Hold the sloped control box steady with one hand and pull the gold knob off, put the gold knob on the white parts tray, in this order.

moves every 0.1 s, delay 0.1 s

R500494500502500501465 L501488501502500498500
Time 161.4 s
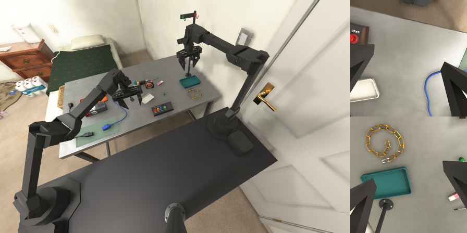C555 R519611419501600499410500457066 L439634359499600498410499457066

R495497496503495502500 L503491504502496496500
R488502489506488503500 L506497508500489492500
R477510479510478504500 L511505513498479487500
R466517469513469504500 L514514517495471483500
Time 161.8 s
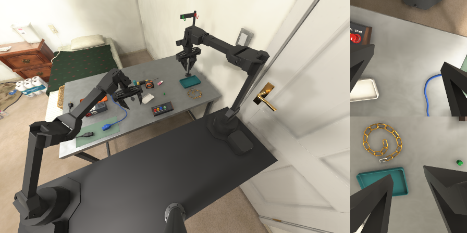C555 R517614417500600500413500451031 L440634359503600498413501451066

R459523464514463505500 L516510520495466480500
R454527462514461505500 L519500521496465477500
R454530464514461505500 L521496520497464476500
R454534464514461504500 L521500519496464476500
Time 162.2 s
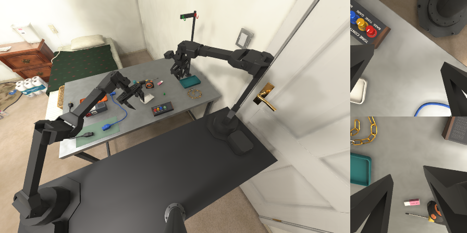C555 R502625404493599513445507417031 L446642366528596496444513418066

R455537464514460504500 L522499520497463475500
R456539463513460504500 L522495521498463475500
R456541464513460504500 L522496521497463475500
R456542464513460504500 L522498521497463476500
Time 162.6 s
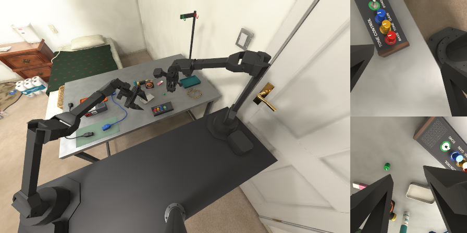C555 R488638392481596521487519403031 L452650371549587505487513402066

R457540466512462504500 L522505518496465477500
R461538468511465503500 L521514516496468480500
R467532473510471503500 L519515512496473483500
R474527480508476503500 L518511510497478487500
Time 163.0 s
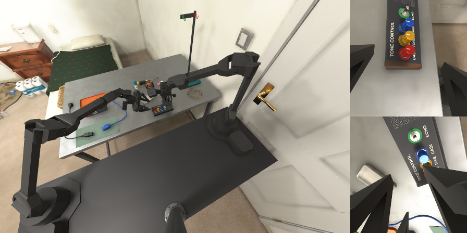C555 R477650382471593523522529407031 L457657376561577519523506403066

R482518487505484503500 L514508506498485491500
R490509494503491502500 L509502504499491494500
hold
R497499499
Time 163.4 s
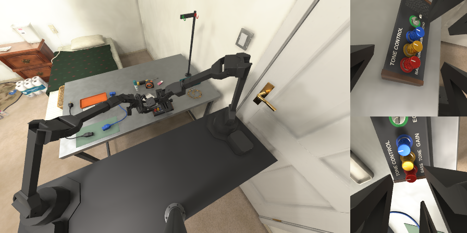C555 R472657378465591522537535414031 L461661377564572527539500408066

L501494502
R496496501499502502500 L503500502501499500500
R494494505495506503500 L507508503502500503500
R491493507494507504500 L511517503503500504500
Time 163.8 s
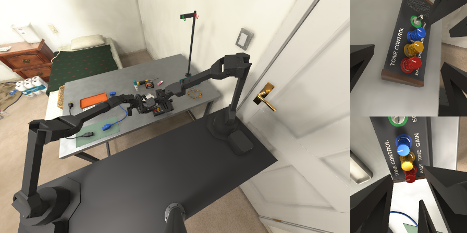C555 R472657378465591522537534414031 L461663378563572527540500408066

R490493508 L514519504503501502500
R489497506 L514518505
R488502503500501503500 L510516506
R487506503 L507510507
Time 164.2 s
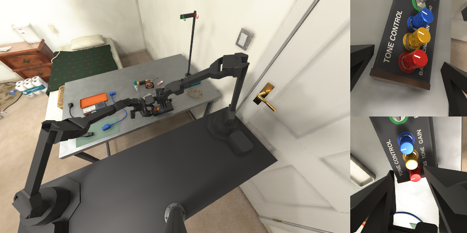C555 R470658379465592519531530410031 L464673377561575527538502408066

R486508503 L505503507
R486509504 L505497506
R486510505 L505492505503500498460
R487509506 L505489505503500498460
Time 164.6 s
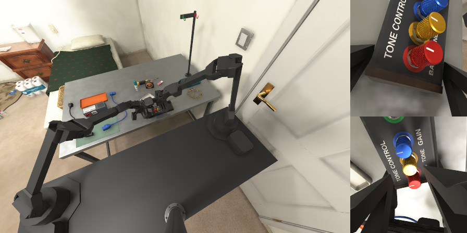C555 R468662380465592519531530410031 L464678378561575527539502408066

R489507506 L505489505503500499460
R492503506 L504489505502500499490
R493499506 L504489505502500499490
L504489504502500498490
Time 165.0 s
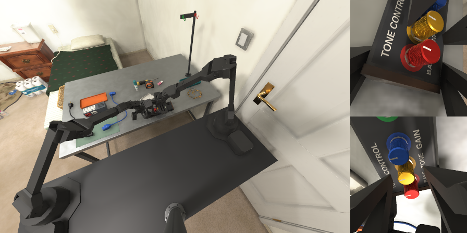C555 R466667381465592519531531410031 L464678378560575527538502408058

L504489504
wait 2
R495492504501502502500 L497501502500499500500
R496491505501503501500 L490513500498499502500
L485525497496499504500
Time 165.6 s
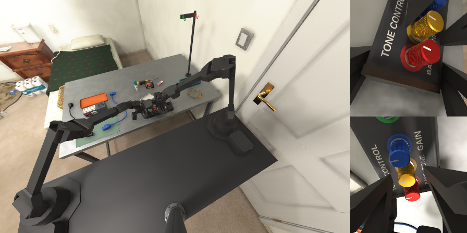C555 R466667381465592519531531410031 L464678378561575527538502408058

L480535494495499506500
R495492503501501502500 L480537493
hold
R494492502500501502469 L479537493494500506500
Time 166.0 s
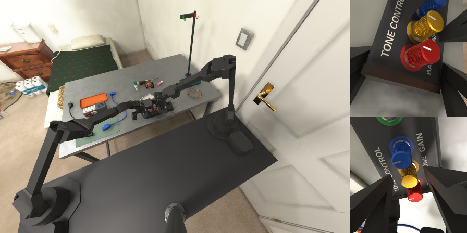C555 R467667382466592520529530409031 L464678378561575527539502408058

R494492502
hold
R494492504501500503500
hold
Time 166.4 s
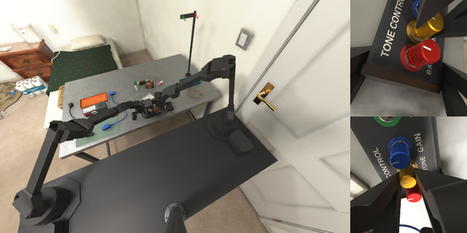C555 R467667382467592520529530409014 L464678378561575527539502408058

hold
R489478500502500506500
R484466497502499508500
R482460496502499509500
R481455494
R481453494
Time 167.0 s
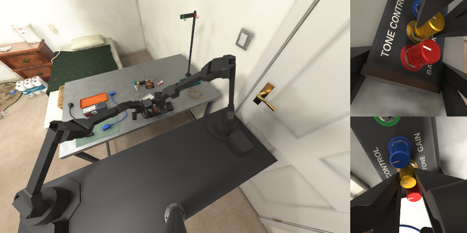C555 R467666381467592519528529409014 L464678378561575527538502408058

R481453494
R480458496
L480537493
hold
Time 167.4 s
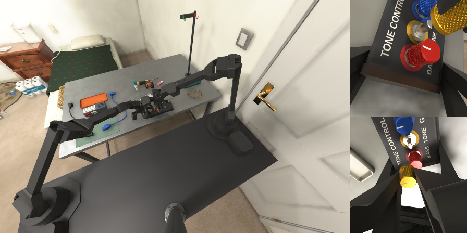C555 R464659379463591520528532409014 L464678378561575527538502408058

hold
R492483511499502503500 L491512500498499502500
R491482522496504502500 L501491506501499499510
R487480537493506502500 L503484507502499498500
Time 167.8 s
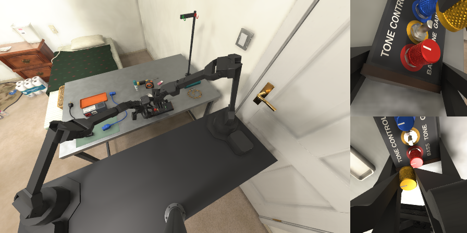C555 R463657380463591519528531409014 L464678378561575527538502408058

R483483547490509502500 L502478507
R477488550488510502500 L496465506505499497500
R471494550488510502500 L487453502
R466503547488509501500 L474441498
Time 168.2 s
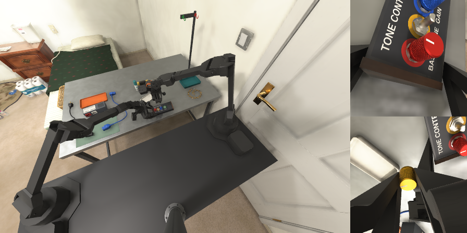C555 R458655394464592513520521404014 L463678377560576526539501408066

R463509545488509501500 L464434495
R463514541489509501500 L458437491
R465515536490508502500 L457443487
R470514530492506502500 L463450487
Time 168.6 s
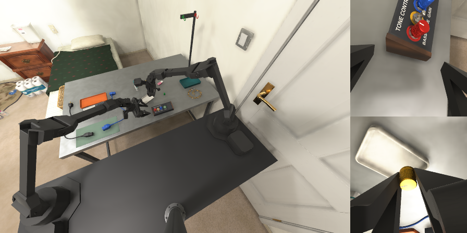C555 R448660408466594504511508401014 L451666373560575527539502408066

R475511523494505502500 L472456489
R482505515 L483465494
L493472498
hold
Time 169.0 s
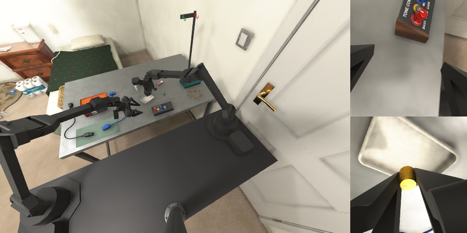C555 R442667414467594499506501400014 L442659369560575528540502408066

hold
R497501503
R499510502501501501500
R500516503
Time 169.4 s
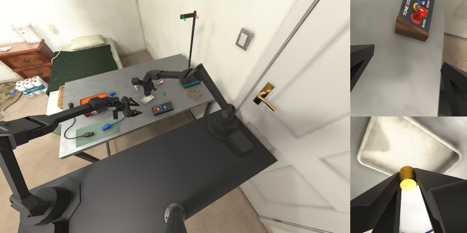C555 R441668415466594499506501400014 L441659369560575528540502408066

R500515502
R499511502501500501500
R498506502501500501516
R498502502
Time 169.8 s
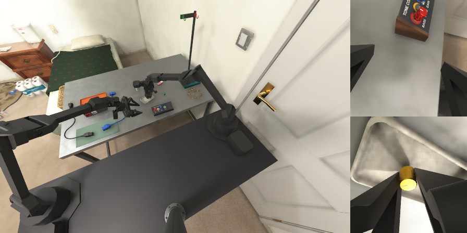C555 R441674415467594499505501400014 L441659369560575528540502408066

hold
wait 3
R498475503501500503500
R498455505502500504500
R501436504
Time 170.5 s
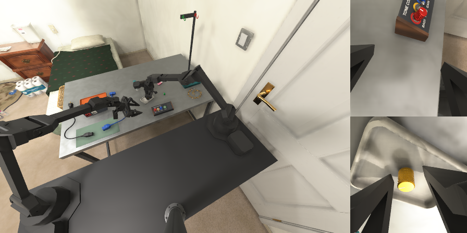C555 R442675415467594499505500400030 L441659369560575528540502408066

R502421504
R503418504504501506500
R502425504
R501441504
